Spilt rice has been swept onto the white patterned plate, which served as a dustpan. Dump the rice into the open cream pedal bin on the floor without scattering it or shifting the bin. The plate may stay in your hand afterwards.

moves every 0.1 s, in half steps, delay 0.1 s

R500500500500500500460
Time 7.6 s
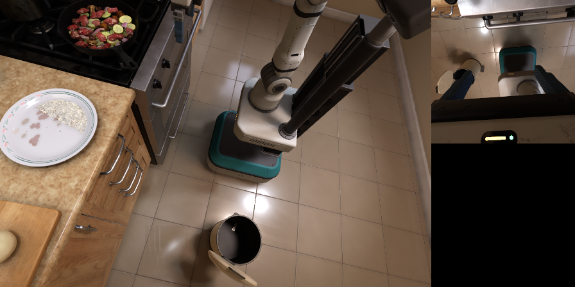C565 R494617396500600500521500598110e583579411

R499500498498498501460
R496502493495494503460
R492506484491486508460
R486510476489480512460
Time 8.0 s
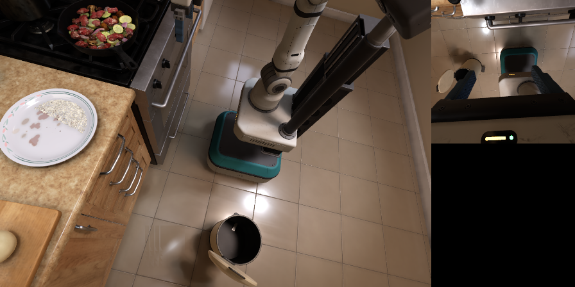C565 R494618395499600498519502598095e583579411

R482512469485474517460
R477514465485470520460
R477514462484470523460
R478514460484470523460
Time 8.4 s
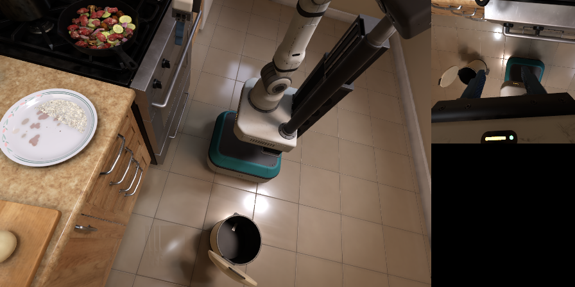C565 R490620389489599487499513599059e586579412

R477514458482470524468
R474514457483472526500
R472514454486472526500
R473514453487472528500
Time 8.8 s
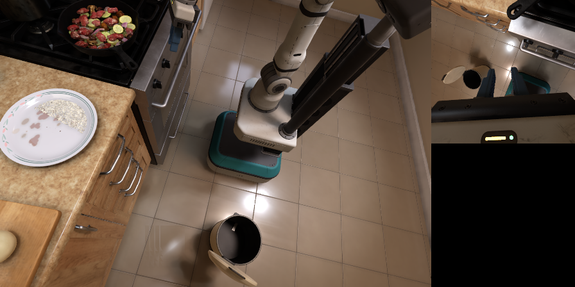C565 R485623380477593473477522595023e589579412

R471514450487474528500
R471514450488474529500
R470516448490476531500
R469518446491476533500
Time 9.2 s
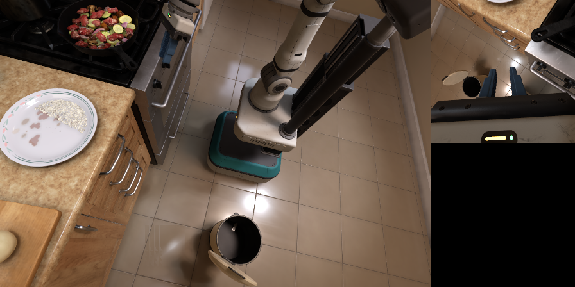C565 R479626370466585460455523586022e590578412

R468516445493478533500
R466516443495478535500
R464518442497480536500
R464518440498482537500
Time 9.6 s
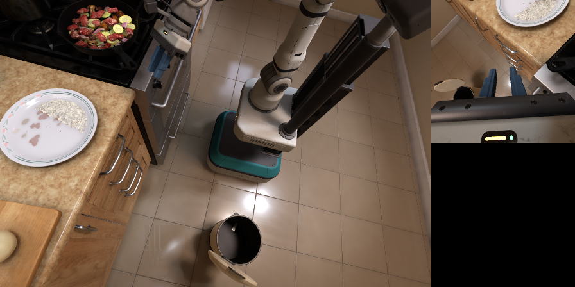C565 R473630359454573450438514577022e589579412

R463518438501486538500
R461520439504488538500
R461520439508490538500
R460520440511492538500
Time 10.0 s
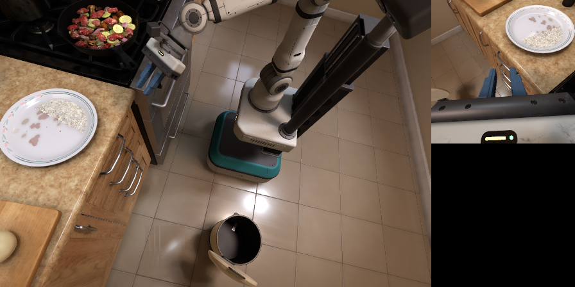C565 R465634346442561446429495570022e585579410

R461520442514496539500
R460522445517498537500
R462520446521500534500
R462520451522502533500
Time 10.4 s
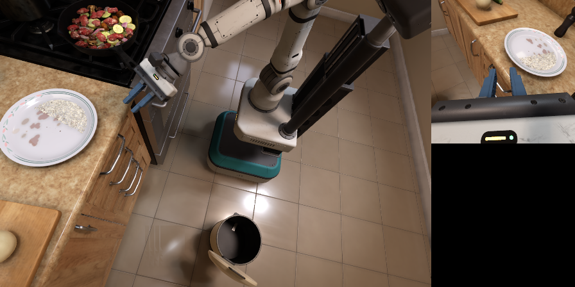C565 R457638335429550450431470566022e578580406

R464518454524506532500
R467518457527508530500
R467518462531510525500
R469520468533512521500
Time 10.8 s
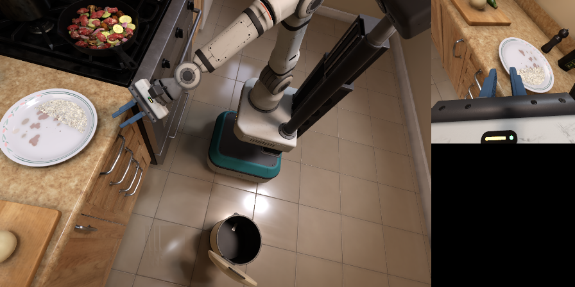C565 R450642326418541461443445561022e570582398

R469518472533514521500
R472518473532514519500
R474518476533516517500
R476518482535516513500
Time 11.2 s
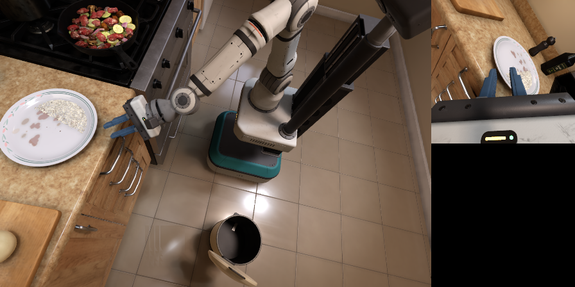C565 R444646320410536478457425551022e563586389

R478518486536518510500
R478516488534520508500
R480516492535522505500
R482516495534522504500
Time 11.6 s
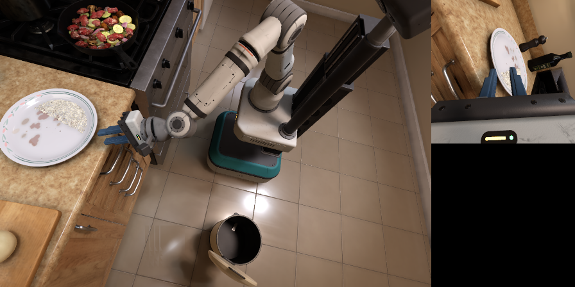C565 R440650317406533498469412535022e557591378

R484516498532522500500
R485516503532522498500
R487514506528522495500
R492512506523520494500
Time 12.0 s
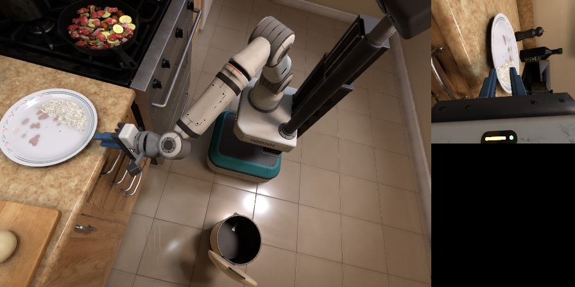C565 R436653317407531520472406518022e551599369

R495508503517514496500
R497506502512510497500
R498502504
hold
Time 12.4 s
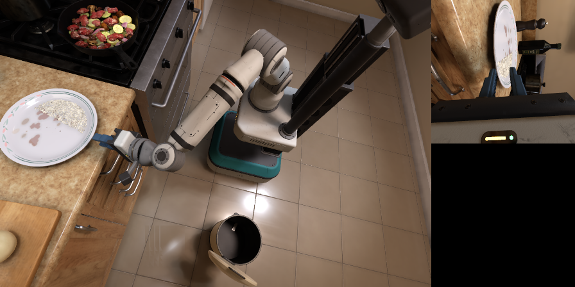C565 R435655318410531532471405511022e547604363

hold
hold
R500502500
R492508503
R484516506
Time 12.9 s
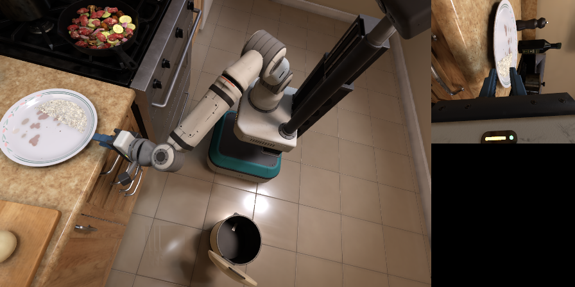C565 R435655318410531532471405511022e547604363

R472524509
R468526510
R465522509
R466516511
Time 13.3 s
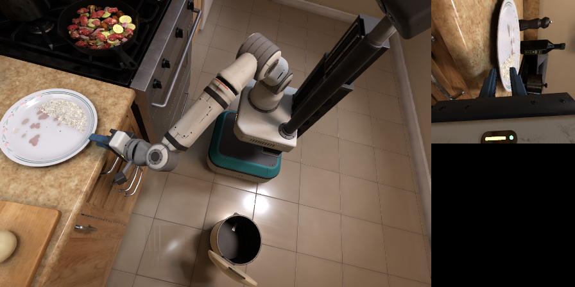C565 R430659319411531532471405511022e544607362

R467510512
R471508510
R472504509
R477502508
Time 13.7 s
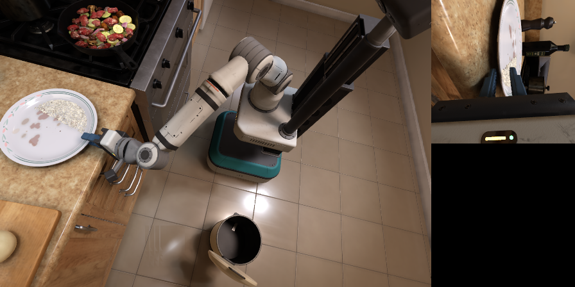C565 R424662321411531532471405511022e539610362

R481502508
R491500504
hold
hold
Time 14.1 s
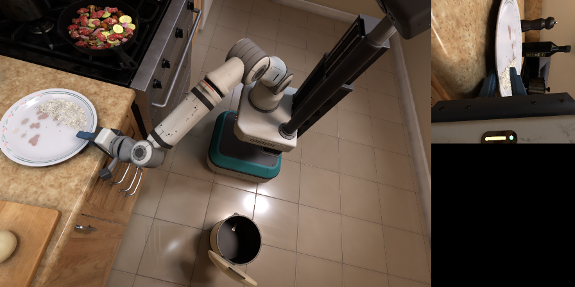C565 R421662323411531532471405511022e538611362

hold
R498502501500500500478
hold
hold
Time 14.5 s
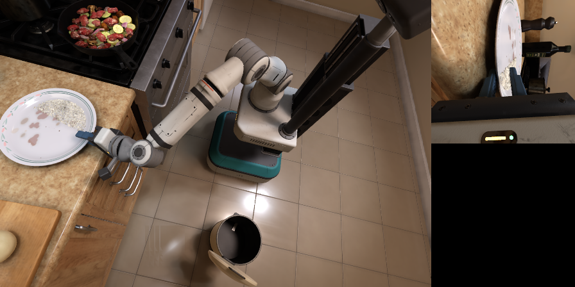C565 R420662323411531532471405511022e537611362

hold
hold
hold
R500492500
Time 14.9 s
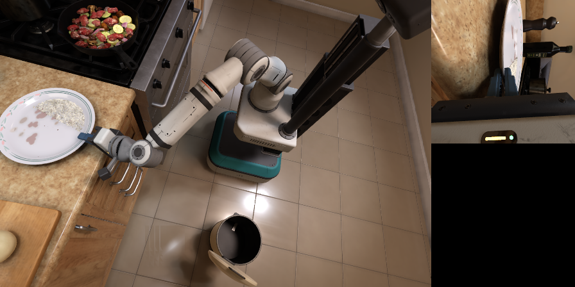C565 R420663323411532532470405511005e537612362

R500486500
R504474499
R509462499
R514456496
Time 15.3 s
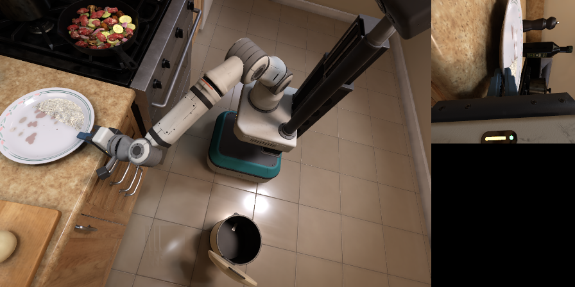C565 R420661323411533532469406511005e538611363

R517462493502500506500
R517474493
R509488496
R502492499
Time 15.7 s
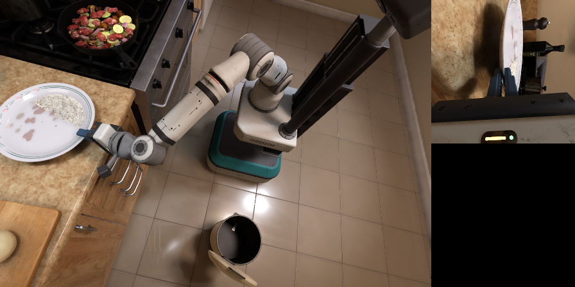C565 R423655322411532532470405511005e541608364

hold
R500496500503500505500
hold
hold
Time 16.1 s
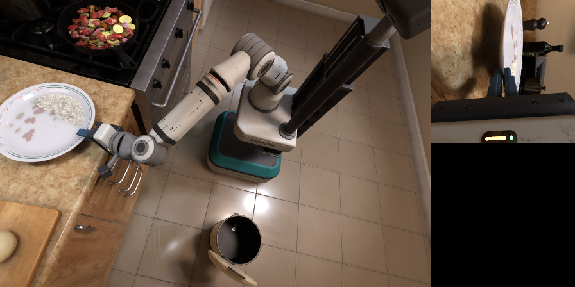C565 R423654322411532532470405511005e541608364

hold
hold
R501494502
hold
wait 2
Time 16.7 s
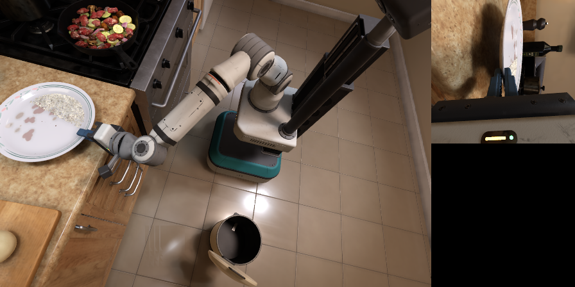C565 R423654322411531532471405510005e541608364

R511494498501498504500
R522490497501494504500
R543484493501490504500
R561484490502484503500
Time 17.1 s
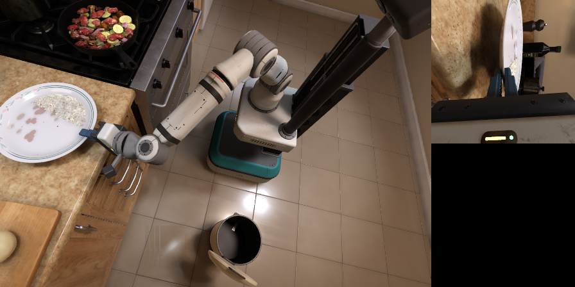C565 R426653321410530530471405510005e542606364

R585482484502478503500
R603480481502472503500
R614482476501468504500
R618488471502466506500
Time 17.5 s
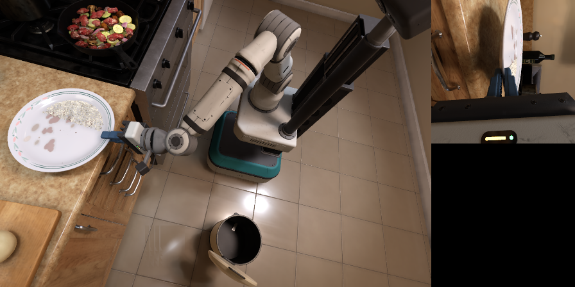C565 R444650318406530514470405504005e554596371

R617494467502466506500
R618496464502466503500
R617502462501464502500
R619506461499462503500
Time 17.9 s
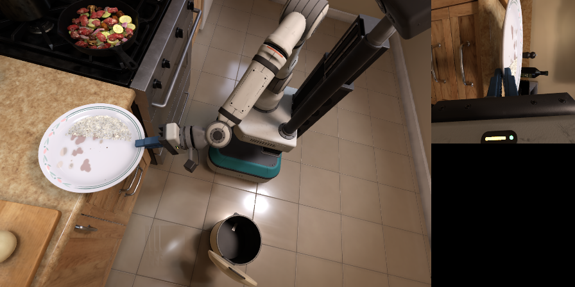C565 R467649312405529491471404496005e569586381

R617512460499462503500
R618516457499464503500
R617524455499464503500
R614528455501464504500
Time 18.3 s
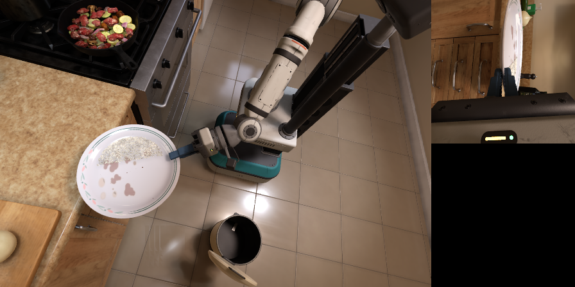C565 R491652304411529466473404489005e580582390

R615532456499464503500
R615536456499466503500
R614540457499466503500
R612542458499466503500
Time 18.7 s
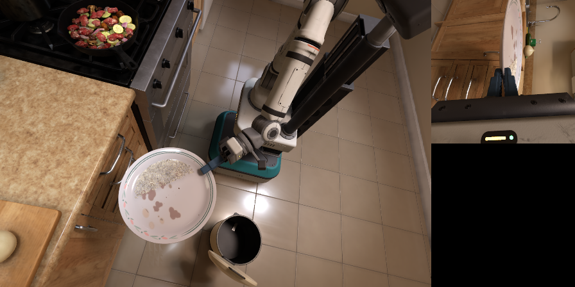C565 R515660296422529445477404482005e585581393

R611546461501464502500
R612548463503466501500
R611552464504466499500
R612554466504468499500
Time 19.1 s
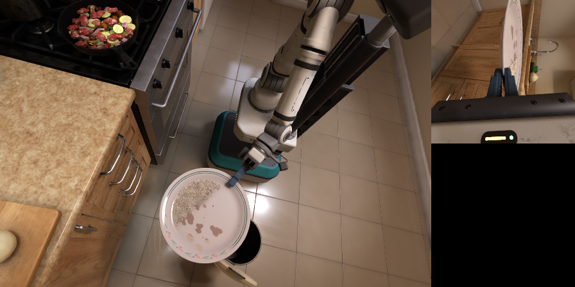C565 R534668290436531430481405476005e587581392

R611558468506466498500
R611562471506466498500
R606566475507466496500
R604572478508468494500
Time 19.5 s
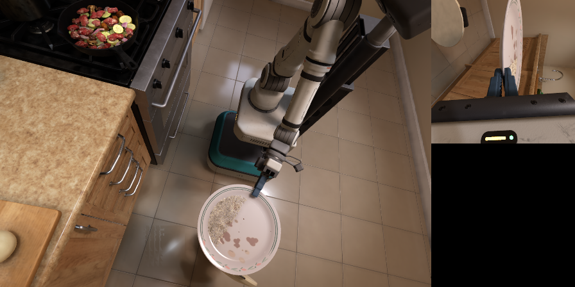C565 R560682284458537417486407465005e589582385

R600580483510468493500
R594586490510466493500
R583596495509466492500
R574602499509468492500
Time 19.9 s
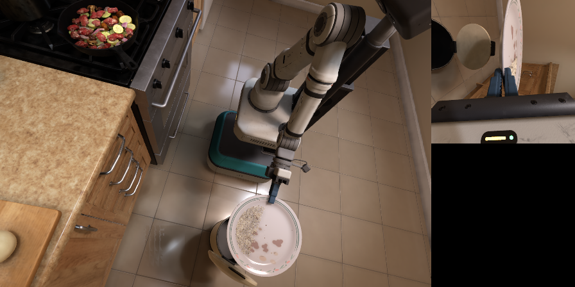C565 R579698281481547414491412454005e591586374

R559610506509470492500
R547614512506470491500
R528618520505472489500
R514620524506474491500
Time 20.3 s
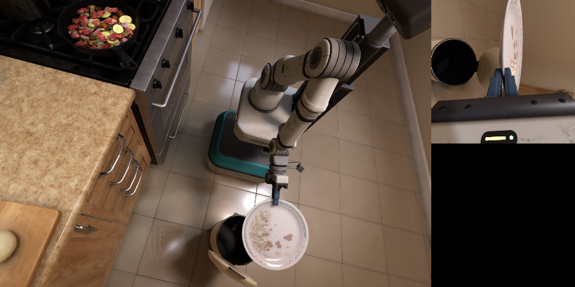C565 R591720284504553415496415447005e590596356

R496618527504478492500
R486618529502480492500
R474616532502482492500
R466612535502482492500
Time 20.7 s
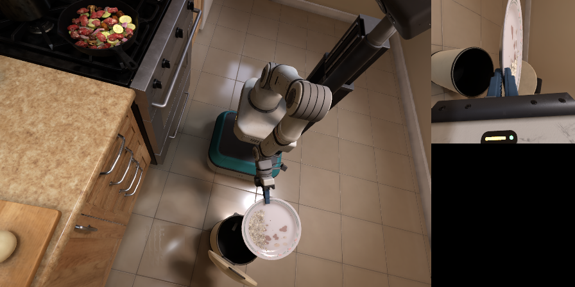C565 R591744289522556420500418443005e580615336

R457606536501484494500
R452602537498486494500
R451592535497490495500
R452582532497492495500
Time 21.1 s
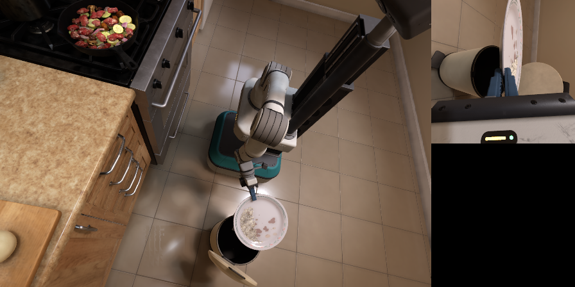C565 R584763296533556424503419441005e560638327

R457568526498492497500
R464552522
R476534514497496499500
R485518510
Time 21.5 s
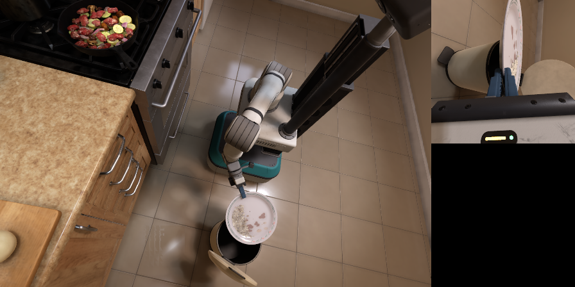C565 R575779301539556427505419441005e544654328

R493506504
hold
R499498498495500496500
hold
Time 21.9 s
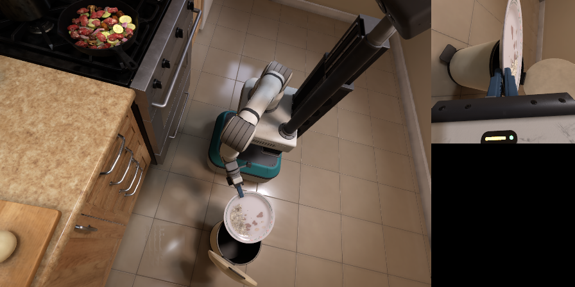C565 R573781302540556427505419441005e541657329

R500498500495500496500
hold
R501496502495500496500
R500496500
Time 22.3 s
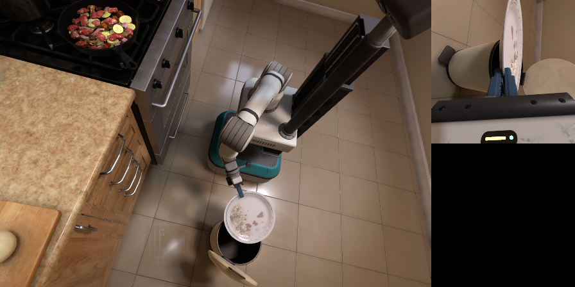C565 R573781302541554426504418442005e540658329

hold
hold
hold
hold
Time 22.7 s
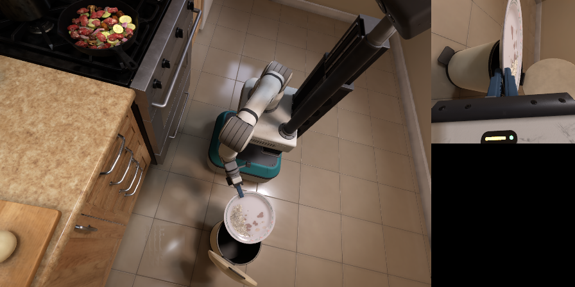C565 R573781302541553426503418443005e540658330

hold
R501496497499500498500
R502492496503500498500
R504488492509500496500
R507486488513500494500
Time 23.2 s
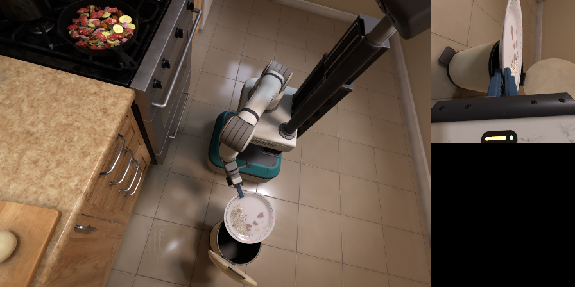C565 R573781302541554427503419442005e540657329

R507486486514500493500
R506484484513502494500
R505482487513502494500
R504482488513502494500
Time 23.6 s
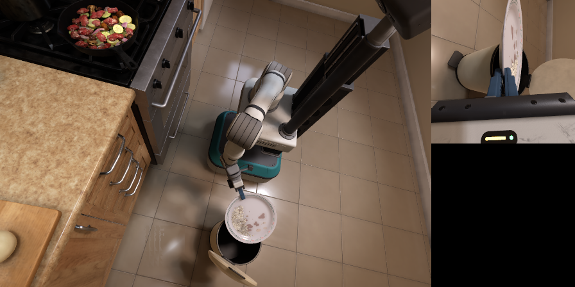C565 R575778299543562434501427432005e545649329

R504482488513500494500
R501482487511502495500
R500480486510502493500
R500480486510502493500
